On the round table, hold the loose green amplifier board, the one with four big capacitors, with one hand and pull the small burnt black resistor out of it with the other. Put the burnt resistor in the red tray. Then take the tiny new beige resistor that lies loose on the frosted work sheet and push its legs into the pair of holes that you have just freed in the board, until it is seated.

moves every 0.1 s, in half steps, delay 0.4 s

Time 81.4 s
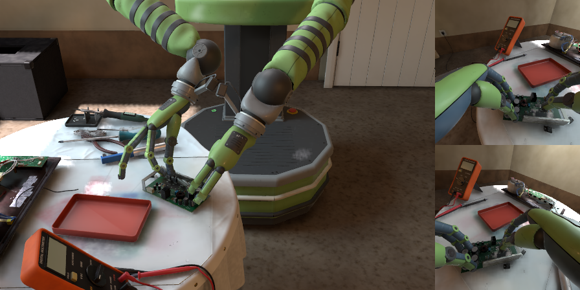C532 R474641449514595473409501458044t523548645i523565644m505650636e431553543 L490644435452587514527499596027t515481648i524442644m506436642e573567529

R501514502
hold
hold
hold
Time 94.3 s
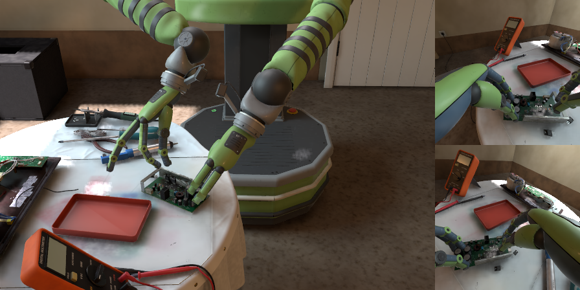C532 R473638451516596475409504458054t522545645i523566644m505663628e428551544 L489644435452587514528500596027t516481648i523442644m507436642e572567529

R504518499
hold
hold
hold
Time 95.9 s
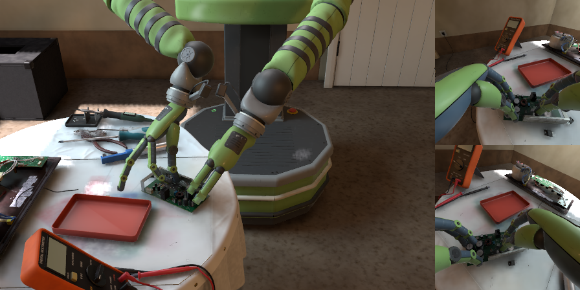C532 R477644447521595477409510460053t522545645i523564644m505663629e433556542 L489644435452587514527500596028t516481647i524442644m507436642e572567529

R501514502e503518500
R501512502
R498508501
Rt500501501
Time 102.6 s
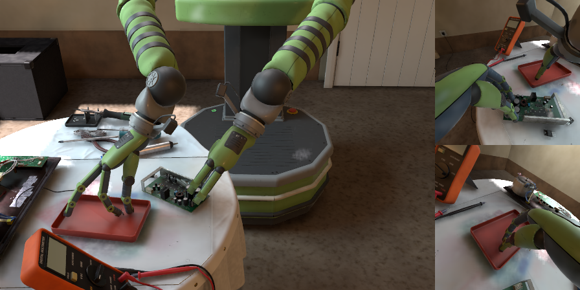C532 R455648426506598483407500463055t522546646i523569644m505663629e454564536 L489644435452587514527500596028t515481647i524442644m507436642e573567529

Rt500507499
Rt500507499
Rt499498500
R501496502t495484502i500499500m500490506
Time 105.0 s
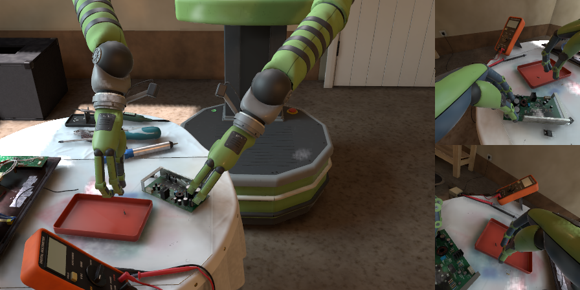C532 R448639432503600495491496400017t515527647i523555644m506562644e422554547 L489644435452587514527500596028t515481647i524442644m507436642e572567529

R496500505502474503500t500497500m500497500
hold
hold
R501498502500498500500
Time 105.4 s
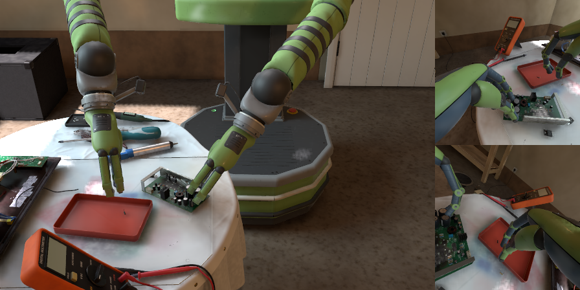C532 R447639433500600497520497402013t515529646i523555643m506559644e421558549 L489644435452587514527500596028t515481647i524442644m507436642e572567529

hold
hold
hold
R500512500
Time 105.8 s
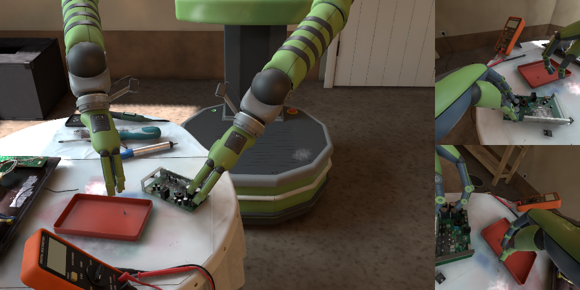C532 R446639433499600498528498404014t515527646i523555643m506556644e421559549 L489644435452587514527499596028t515481647i524442644m507436642e572567529

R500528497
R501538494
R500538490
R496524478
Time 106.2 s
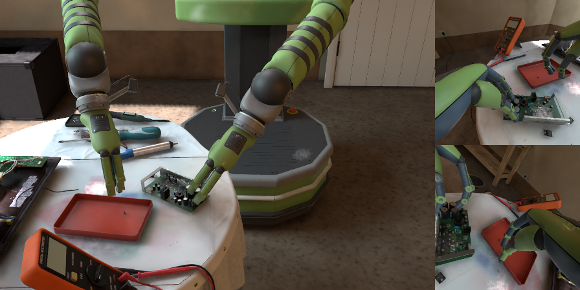C532 R446640433500600498528498404014t515527646i523555643m506556644e422559549 L489644435452587514527499596028t515481647i524442644m507436642e572567529

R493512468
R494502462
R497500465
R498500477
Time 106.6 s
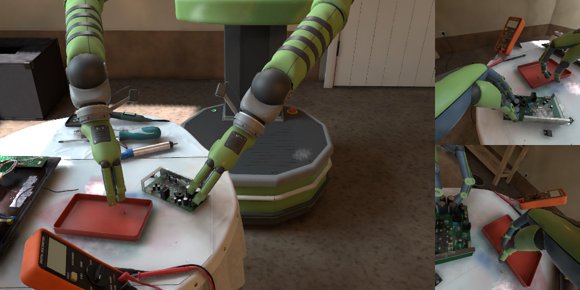C532 R446646430500600498528498404014t515527646i523555643m506556644e426564547 L489644435452587514527499596028t515481647i524442644m507436642e572567529

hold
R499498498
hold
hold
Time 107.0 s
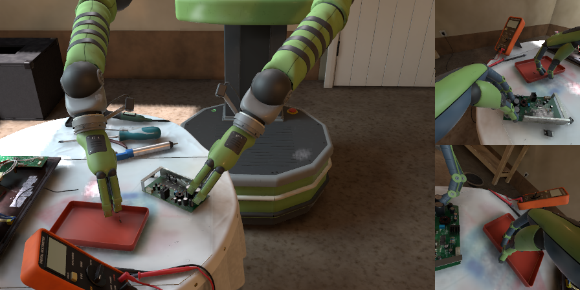C532 R445647425500600498528498404014t515527646i523555643m506556644e438568542 L489644435452587514527499596028t515481647i524442644m507436642e572567529

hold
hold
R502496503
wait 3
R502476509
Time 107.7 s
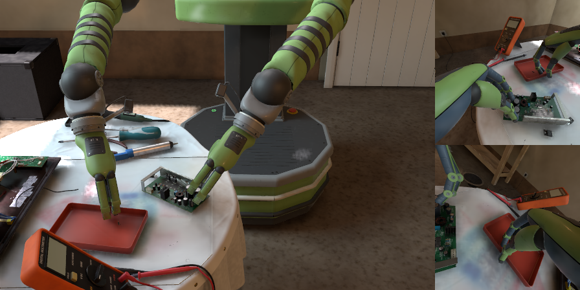C532 R445647424500600498528498404014t515527646i523555643m506556644e439568541 L489644435452587514527499596028t515481647i524442644m507436642e572567529

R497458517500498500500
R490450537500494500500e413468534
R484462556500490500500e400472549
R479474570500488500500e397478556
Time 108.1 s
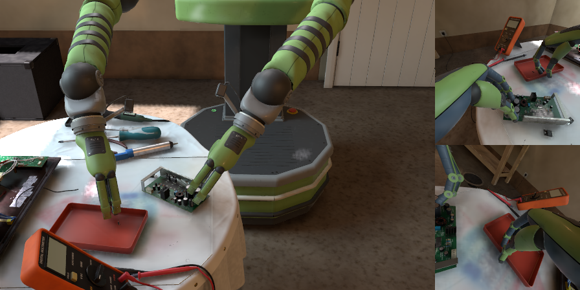C532 R445646425500600498528498404014t515527646i523555643m506556644e438567542 L489644435452587514527499596028t515481647i524442644m507436642e572567529

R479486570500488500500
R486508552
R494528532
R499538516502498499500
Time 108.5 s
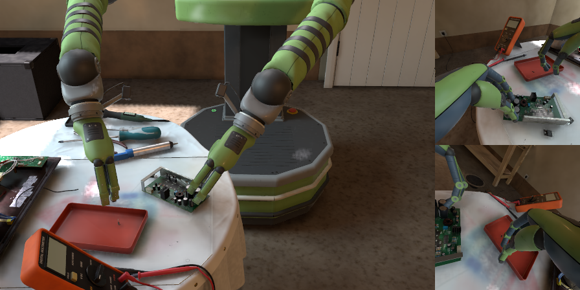C532 R443640431499600498532498405014t515527646i523556643m506556644e422561549 L489644435452587514527499596028t515481647i524442644m507436642e573567529

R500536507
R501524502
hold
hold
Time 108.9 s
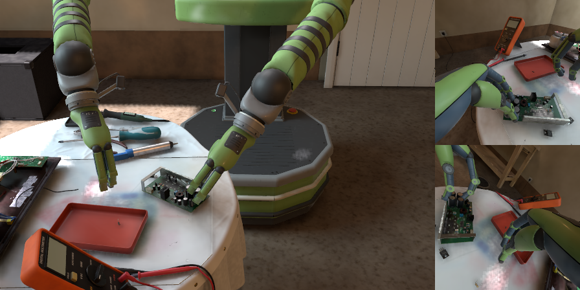C532 R440643439499600498536498407014t515527646i523556643m506556644e415562553 L489644435452587514527500596028t515481647i524442644m507436642e572567529

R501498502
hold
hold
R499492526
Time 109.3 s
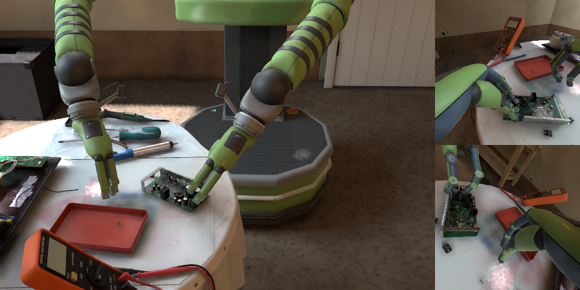C532 R440646439500600498536498407014t515527646i523556643m506556644e416564553 L489644435452587514527499596028t515481647i524442644m507436642e572567529

R498488551e450482537
R495490571
R497500574500498500500
R499504566
R499508553
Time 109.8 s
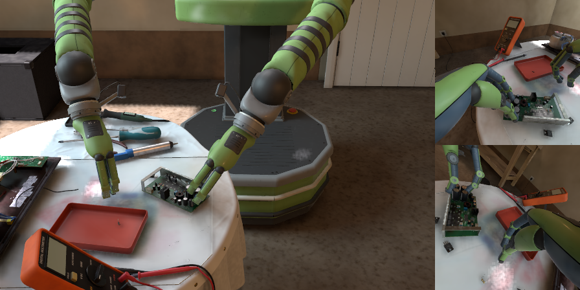C532 R440645442499600498536498407014t515527646i523556643m506556644e412562556 L489644435452587514527499596028t515481647i524442644m507436642e572567529

R501504534
hold
R502500506
hold
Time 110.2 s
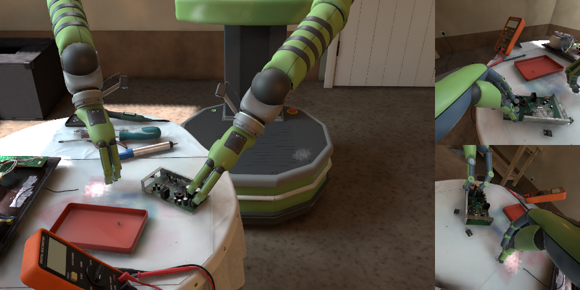C532 R439646454499600498537498407014t515527646i523556643m506556644e403558563 L489644435452587514527499596028t515481647i524442644m507436642e572567529

hold
hold
hold
hold
R502498499
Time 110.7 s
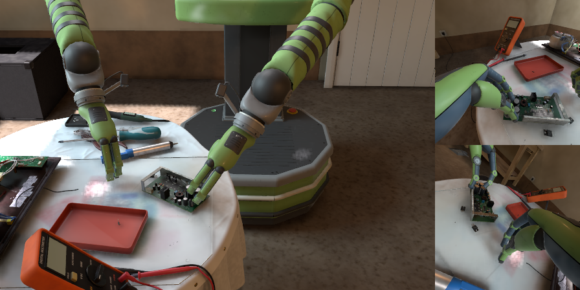C532 R439646455500600498537498407014t515527646i523556643m506556644e402557564 L489644435452587514527499596028t515481647i524442644m507436642e572567529

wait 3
R501504502
R501510502
R501514502
R501512502
R501508502
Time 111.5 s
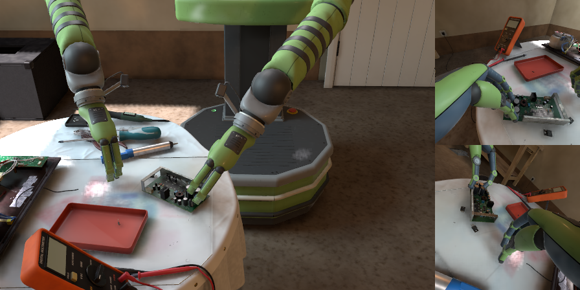C532 R439646455500600498537498407014t515527646i523556643m506556644e402558564 L489644435452587514527499596028t515481647i524442644m507436642e572567529

R501506502
hold
hold
Rt500505499i500496500m500495500
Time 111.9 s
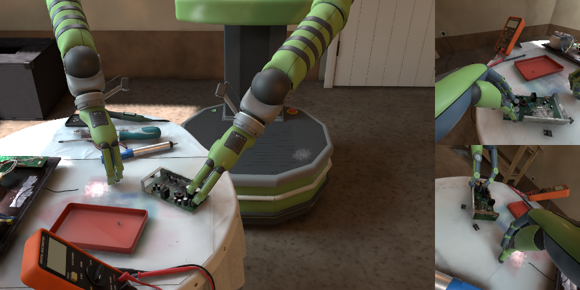C532 R440648455500600498537498407014t515527646i523556643m506556644e403559564 L489644435452587514527500596028t515481647i524442644m507436642e572567529

hold
Ri500496500m500495500
Rt500505499i500496500m500495500
R502504499t500505499i500496500m500495500
Ri500496500m500495500
Rt500505499i500496500
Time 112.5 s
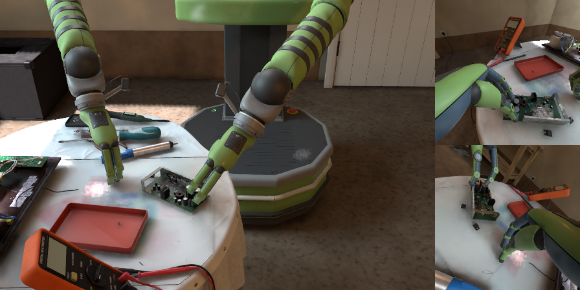C532 R439649455499600498537499407008t515529646i523552643m506552644e403559564 L489644435452587514527500596028t515481647i524442644m507436642e572567529

Rt500505499i500496500
Rt500505499
Rt500504500i500498499m500498499
Rt500507500i499496498m500497499
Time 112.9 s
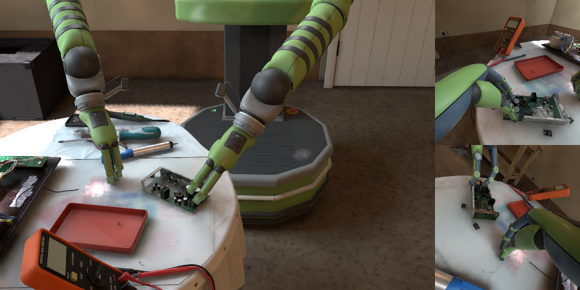C532 R439649455499600498537499407000t515532646i523548644m506546644e403559564 L489644435452587514527500596028t515481647i524442644m507436642e572567529

Rt500509500m500496499
hold
Ri499496498m500497498
hold
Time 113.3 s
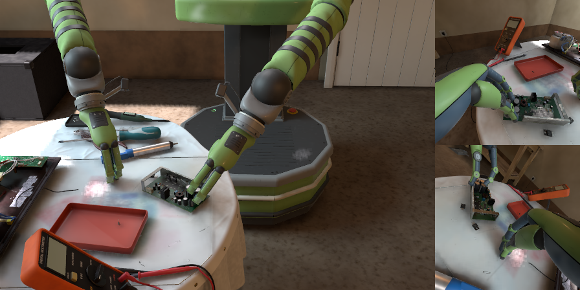C532 R439649455499600498537498407000t515534646i523545643m506545644e403559564 L489644435452587514527500596028t515481647i524442644m507436642e572567529

hold
hold
hold
hold
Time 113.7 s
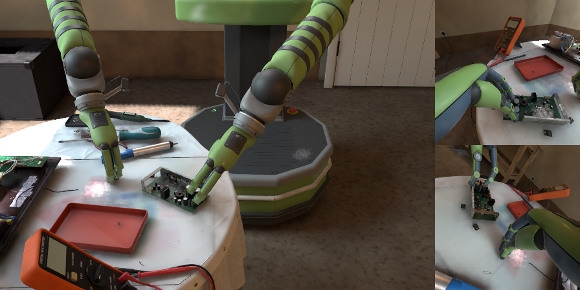C532 R439649455499600498537498407000t515534646i523545643m506545644e403559564 L489644435452587514527500596028t515481647i524442644m507436642e572567529

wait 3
R501496502
R501490502
R501482502e497498502
R501476502
R501478502
Rt500508499
hold
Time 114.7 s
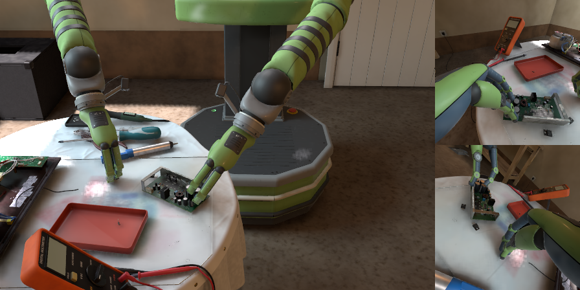C532 R440648455499600498537499407000t515535646i523545643m506545644e403558564 L489644435452587514527499596028t515481647i524442644m507436642e572567529

R501498502
hold
hold
Rt501512498i498494497m500495497
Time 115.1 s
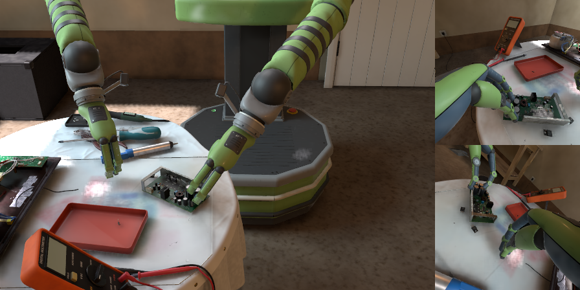C532 R439645455500600498537498407000t515535646i523545643m506545644e402557564 L489644435452587514527499596028t515481647i524442644m507436642e572567529

Rt501513498i498493497
Rt501514499m500494497
Ri498492497m500493497
Rt501514499
hold
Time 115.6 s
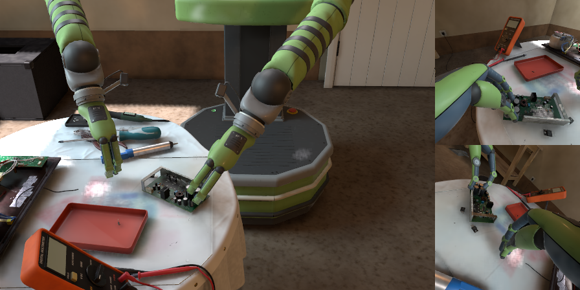C532 R439645455500600498537498407000t515536645i523545643m506546644e402557564 L489644435452587514527499596028t515481647i524442644m507436642e572567529

hold
R503478500497500500500t501516498i498491496m499492496
R506458498493502498500
R512452493481504494500
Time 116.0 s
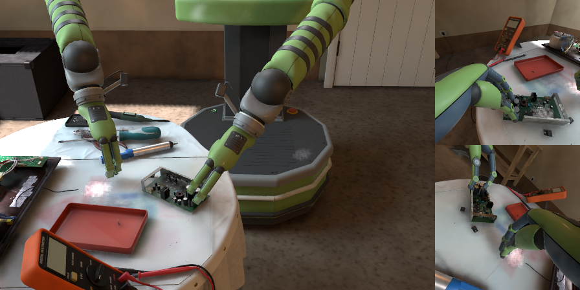C532 R439645455500600498537498407000t515536646i523545644m507546645e402557564 L489644435452587514527499596028t515481647i524442644m507436642e572567529

R517464490470506490500t501516498e476498528
R524478489463506487500e475526533
R526486488459504485500
R531490487458504486500
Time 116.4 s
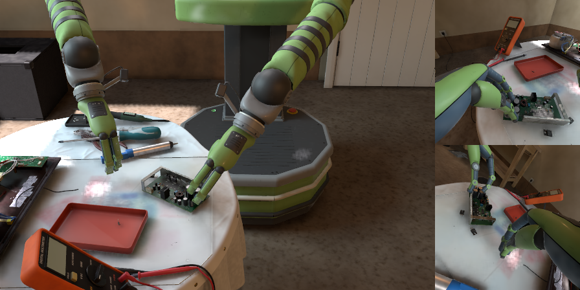C532 R440640454501600494536494407000t515537646i524544644m506545645e400554566 L489644435452587514527499596028t515481647i524442644m507436642e572567529

R531492487458504486500
R529492486458506486500
R527492485457506485500
R524492485457508485500
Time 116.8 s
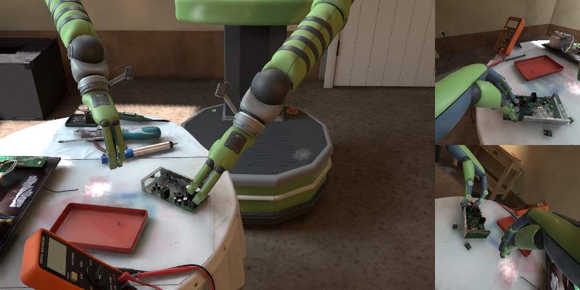C532 R444638451508596472532471410000t515537646i524544644m506545645e396562572 L489644435452587514527499596028t515481647i524442644m507436642e572567529

R524494485458506486500
R524494485462506488500
R522496486464506489500
R517498490468506491500e573604528
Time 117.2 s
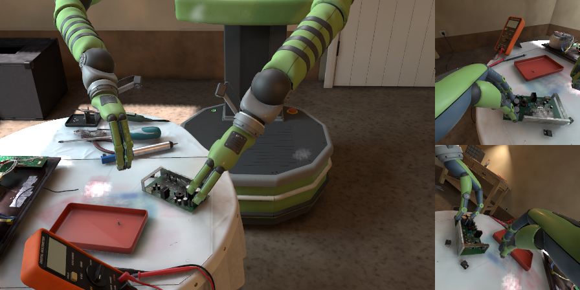C532 R450636447514585450526448419000t515537646i524544644m506545645e399587582 L489644435452587514527499596028t515481647i524442644m507436642e572567529

R514498492475504493500e565582521
R509500496485504496500e544552512
R506500498492502499500e524524505
hold
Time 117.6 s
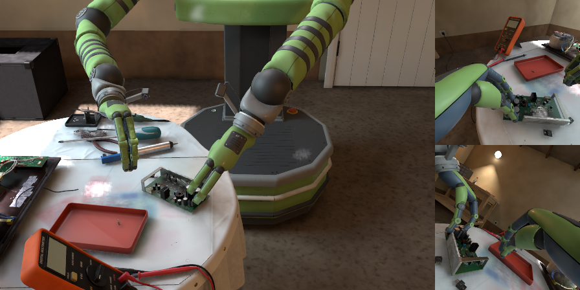C532 R454634443518571432518429432000t515537646i524544644m506545645e409607589 L489644435452587514527499596028t515481647i524442644m507436642e572567529

hold
R500498500
hold
R498504501503500500500t501519497i496490495m499492495
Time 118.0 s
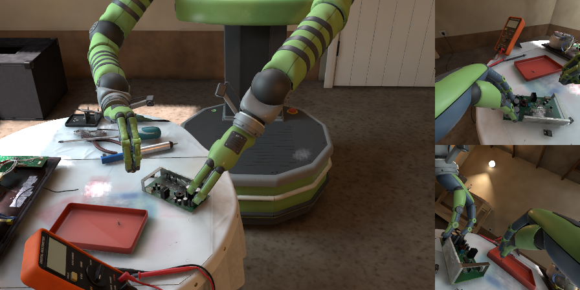C532 R454634443518567428517426435000t515537646i524544644m506545645e415614591 L489644435452587514527500596028t515481647i524442644m507436642e572567529

R492518503506500501500t501520497
R488530504510500503500i496489494e493494498
R484538505512500503500
R484538505512500503500
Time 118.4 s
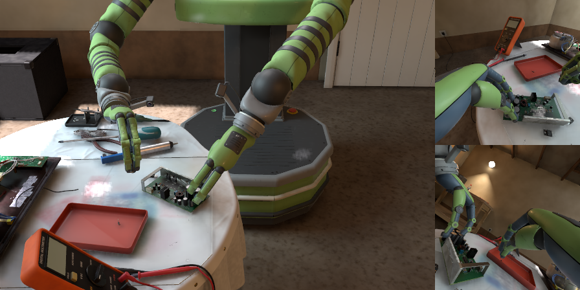C532 R454635442518567428517426435000t515537646i524544644m506545645e415613591 L489644435452587514527500596028t515481647i524442644m507436642e572567529

R485534503512500503500t502517498i498490495m500495497
R490524503t502518498i498489495m500495497
R495512504
Rt502517497i497490495
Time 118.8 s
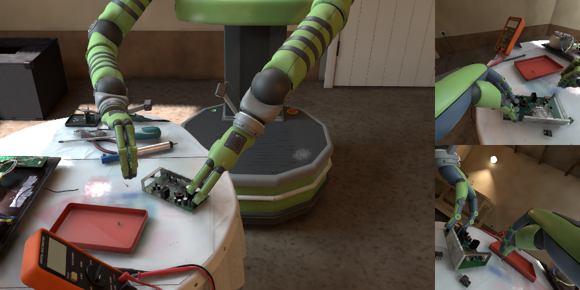C532 R452641443517572432518430431000t514538646i522545644m505544644e413612590 L489644435452587514527500596028t515481647i524442644m507436642e572567529

Rt502517497i496489495m500494496
hold
Rt502511499i498492497m500496498
Rt501505499i500496498m500498499
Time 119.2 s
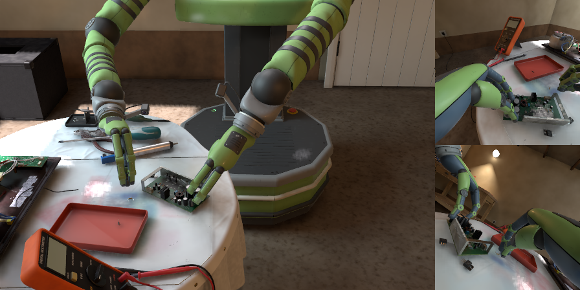C532 R450644444517574435519433428000t514539646i524544644m505545644e412611590 L489644435452587514527500596028t515481647i524442644m507436642e572567529

Rt500500499i501499499m500500499
Rt500500499m500500499
hold
Rm500499500 Lt501473499i495521490m500503499
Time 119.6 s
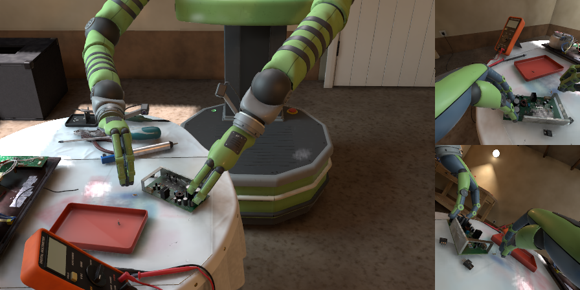C532 R450644444517574435519433428000t514537645i524545644m505545644e412610590 L489644435452587514527500596028t515481647i524442644m507436642e572567529

hold
hold
Rt499499500
hold
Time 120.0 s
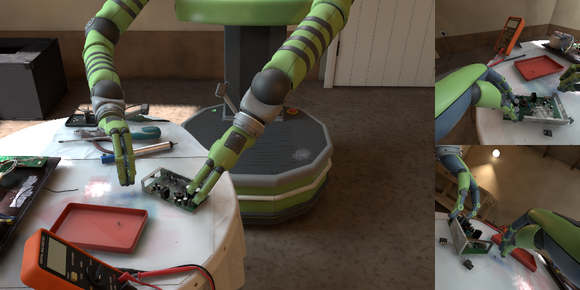C532 R450644444517574435519433428000t515538645i524546644m505546644e412610590 L489644435452587514527500596028t515481647i523442644m507435642e572567529

hold
Rt500502499
hold
hold
Rt499499500
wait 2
Rt500502499
